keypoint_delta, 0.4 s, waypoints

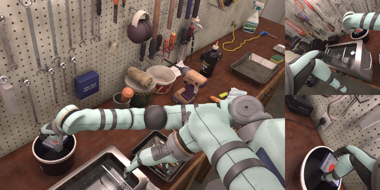R -238 719 528, 3 100 8, -92 -1 40, 55, tips 12 5 105, 18 73 105, 3 73 105. L 77 514 308, 0 100 0, 98 0 17, 81, tips 13 10 103, 18 -89 104, 3 -89 105. Camera 1837, 8 65 76, 99 -12 0

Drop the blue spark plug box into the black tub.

R500551500487499507514500495t500512500i500493500m500495500 L500501500
